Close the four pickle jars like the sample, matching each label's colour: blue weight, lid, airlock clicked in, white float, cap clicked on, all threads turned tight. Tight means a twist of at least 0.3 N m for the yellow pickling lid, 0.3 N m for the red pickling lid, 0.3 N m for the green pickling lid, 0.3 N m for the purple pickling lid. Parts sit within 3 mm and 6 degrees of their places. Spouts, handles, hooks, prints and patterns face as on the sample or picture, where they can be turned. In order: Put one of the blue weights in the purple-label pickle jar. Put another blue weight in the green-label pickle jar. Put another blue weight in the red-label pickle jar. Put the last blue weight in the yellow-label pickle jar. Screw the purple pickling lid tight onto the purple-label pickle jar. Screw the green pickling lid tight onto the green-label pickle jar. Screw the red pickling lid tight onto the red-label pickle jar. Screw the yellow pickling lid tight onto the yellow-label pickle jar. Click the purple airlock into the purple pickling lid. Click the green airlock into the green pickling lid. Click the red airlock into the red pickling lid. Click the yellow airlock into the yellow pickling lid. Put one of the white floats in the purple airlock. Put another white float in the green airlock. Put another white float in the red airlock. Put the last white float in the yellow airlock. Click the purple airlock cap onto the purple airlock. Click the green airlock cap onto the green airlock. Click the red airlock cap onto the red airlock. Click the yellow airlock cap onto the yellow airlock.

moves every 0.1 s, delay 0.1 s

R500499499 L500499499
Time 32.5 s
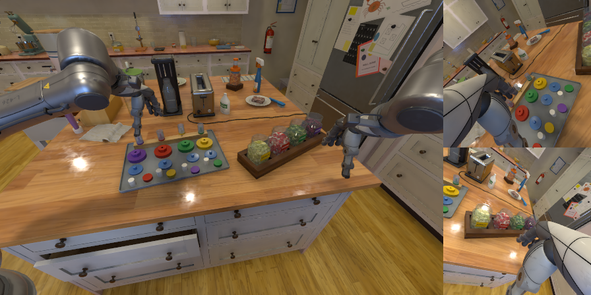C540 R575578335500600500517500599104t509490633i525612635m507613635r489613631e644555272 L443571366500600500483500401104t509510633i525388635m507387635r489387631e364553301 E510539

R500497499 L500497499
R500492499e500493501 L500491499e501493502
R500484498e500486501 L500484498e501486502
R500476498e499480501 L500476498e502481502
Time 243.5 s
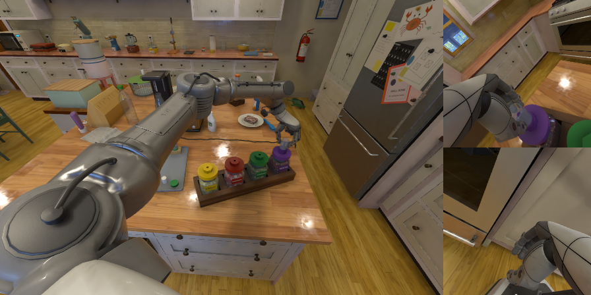C540 R555784167500600500478500402030t515528634i525574635m506574635r489574631e568650187 L569621401500600500408500539024t515471634i526430635m508430635r489454560e480550362 E535540

L498515499t503461483
L498520499t505461483i496520493m498519491
L498522499t505461483
L497521499t505460483
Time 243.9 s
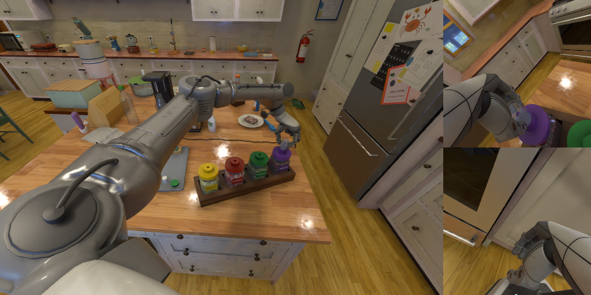C540 R555784168500600501478501403030t515528634i525574635m506574635r489574631e569650189 L570623402501600501408501539024t515471634i526431635m507431634r489454560e482552363 E535540

Lt505460483m499518493
Lt505460483
Lt505460483
L498514500t503471490i498514496m501513496
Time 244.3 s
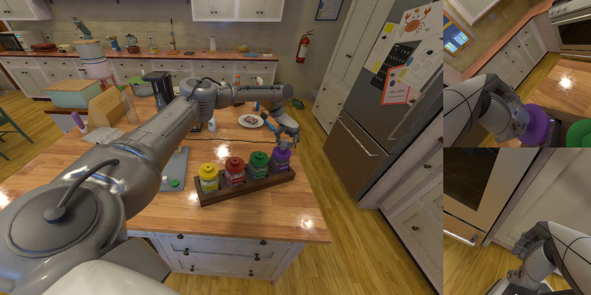C540 R555784169500600501478501403030t515528634i525574635m506574635r489574631e569650189 L570624402501600501408501539024t515471634i525431635m505431633r489454560e482553363 E535540

L498505500499501501500t501491498i500504499m501504499
L498498500500502501500t500501500i500499500m501500500
L498497499m500499500
Lt500501500
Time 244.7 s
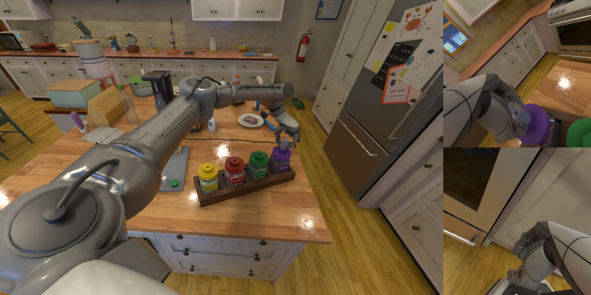C540 R555784168500600500478500402030t515528634i525574635m506574635r489574631e568650188 L570623401500600500409500540027t515473634i526429635m506430634r489454560e482553362 E535540

Li499500500m499499500
Lt500503500i499498500m500497500
L498498499t499506500i500493500m500492501r500501504
L499496499t499508500i500489500m501487501r500501506
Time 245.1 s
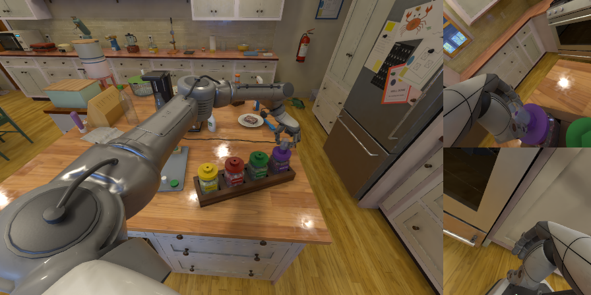C540 R555784167500600500478500402030t515528634i525574635m506574635r489574631e569650187 L569623401500600501409500540032t514475634i525427635m505427634r489454560e481552362 E535540

L499486499t499505500m501490501r500501507
L498473499i500496500m501496500r500501506e500485500
L491459500500497500500m501501500r500501505e490473502
L480455504500493500500r500501503
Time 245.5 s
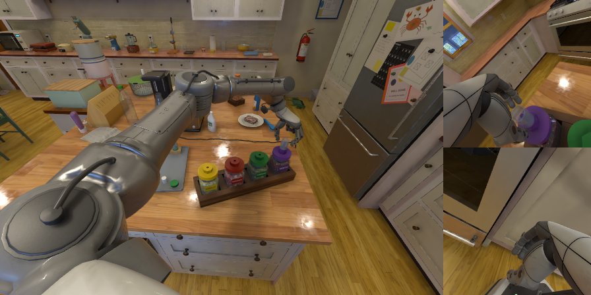C540 R555784167500600500478500403030t515528634i525574635m506574635r489574631e568650187 L569616401500600501408500540048t513481634i525417635m506417635r489456569e480549362 E535540

L460468510499489500500i500501500r500501502
L442488515499486500500e444484504
L433503519499485500500e440490501
L432510519500485500500e443493498
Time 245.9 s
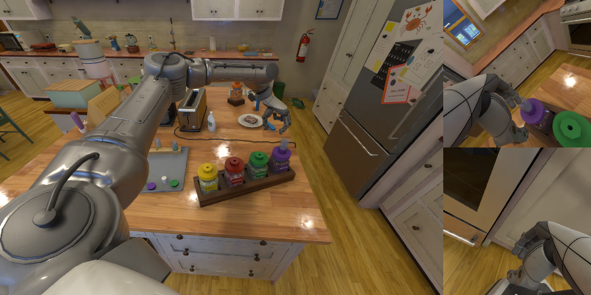C540 R555784167500600500478500403030t515528634i525574635m506574635r489574631e568650188 L551606406500600501403500525047t513481634i525418635m507418635r489457571e463538364 E535540

L433515518500484500500e446498496
L435516517500484500500e451500494
L435517517500485500500e455500491
L435517518500485500500
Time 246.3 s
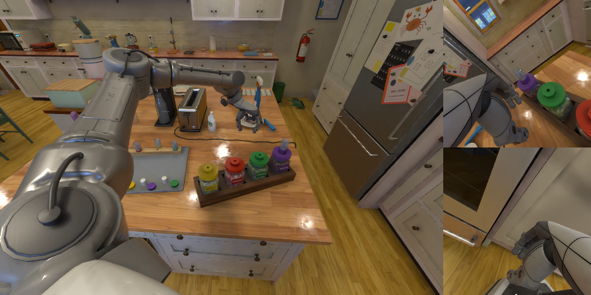C540 R555784167500600500478500403030t515528634i525574635m506574635r489574631e568650188 L525612414500600501400500502047t513481634i525418635m507418635r489457571e440536362 E535540

L435517518500485500500
L435516517500485500500
L434516517500485501500e468503488
L435516518500485501500e474502489
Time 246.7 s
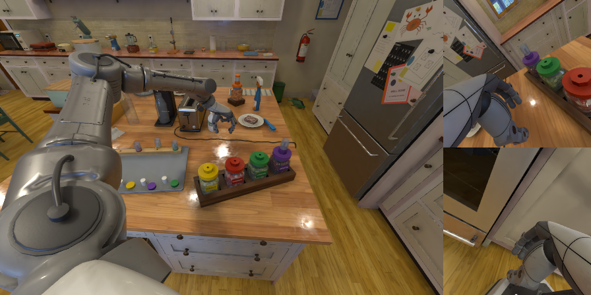C540 R555784167500600500478500402030t515528634i525574635m506574635r489574631e569650187 L498619421501600501402501481047t513481634i525418635m507418635r489457571e422537357 E535540

L436517518500484500500e477502489
L436517517500484500500
L436516517500485500500
L435516517500485501500
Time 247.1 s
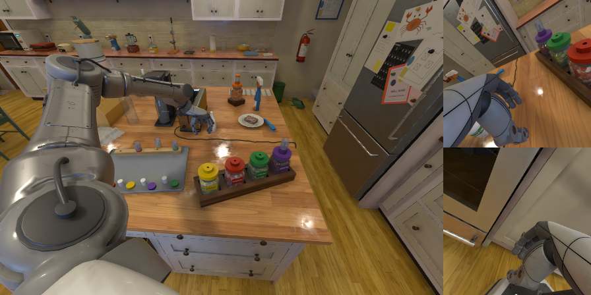C540 R555784167500600500478500403030t515528634i525574635m506574635r489574631e569650187 L471627429500600500408500460047t513481634i525418635m507418635r489457571e412538352 E535540

L435516518500485501500
L438516517501485500500e491510496
L443514515501486500500e495509498
L452511513501489501500
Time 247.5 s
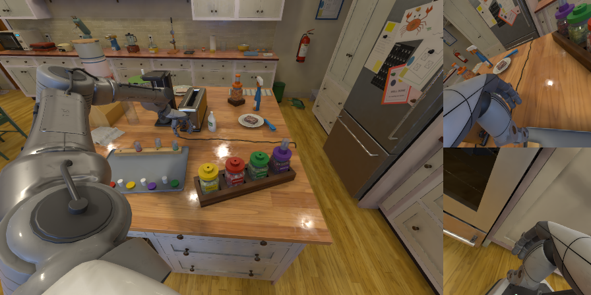C540 R556784167500600500478500403030t515528634i525574635m506574635r489574631e569650187 L445634436501600500419501441047t513481634i525418635m507418635r489457571e406543349 E535540

L464508509500494501500
L476505505
L488502502
hold
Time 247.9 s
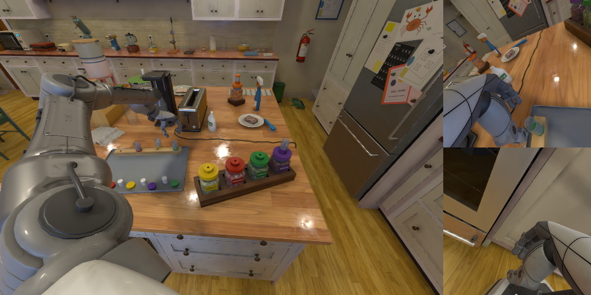C540 R556784167500600500478500402030t515528634i525574635m506574635r489574631e569650187 L431637440500600500424500435047t513481634i525418635m507418635r489457571e405547349 E535540

hold
hold
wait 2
L501498498
L502498498
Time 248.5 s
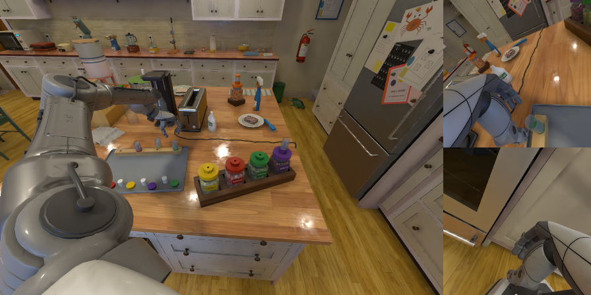C540 R556784167500600500478500403030t515528634i525574635m506574635r489574631e569650187 L431637440500600500424500435047t513481634i525418635m507418635r489457571e405548349 E535540

hold
hold
hold
L500510498
L500522498500499500500
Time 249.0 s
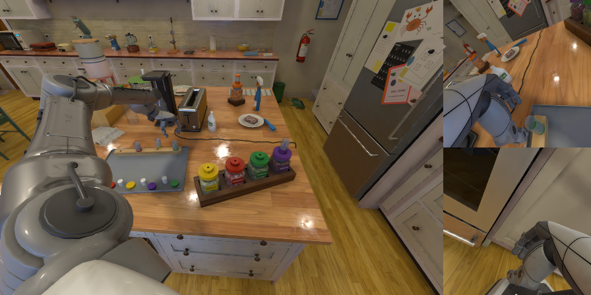C540 R556784167500600500478500403030t515528634i525574635m506574635r489574631e569650187 L432637440500600500424500435047t513481634i525418635m507418635r489457571e405547349 E535540

L500533498
L500537499
L500532499e506530502
L500523498e504524501
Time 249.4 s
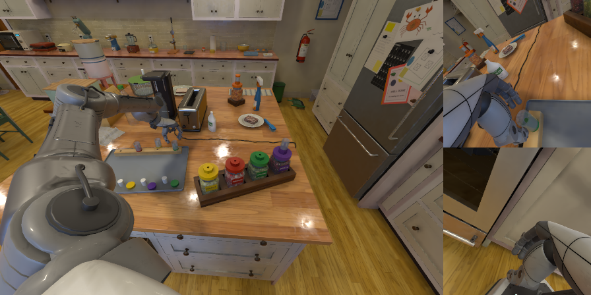C540 R556784167500600500478500403030t515528634i525574635m506574635r489574631e569650187 L431649440500600500424500435047t513481634i525418635m507418635r489457571e408556351 E535540

L499510498e501514499
L500502498
hold
hold
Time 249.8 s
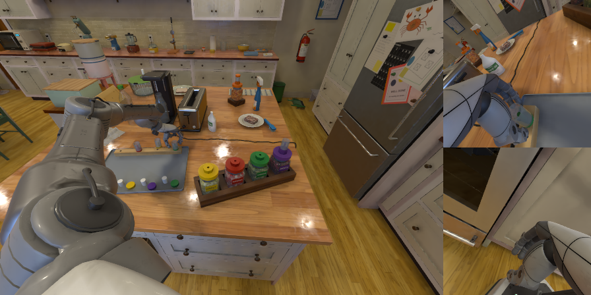C540 R556784167500600500478500403030t515528634i525574635m506574635r489574631e569650187 L431656440500600500424500435047t513481634i525418635m507418635r489457571e408562351 E535540

L501498499t500499500i500501500m500501500
Lt501495500i500505500m500504500
hold
Li500505500m500504500
Lt501497500i500505500m500504500
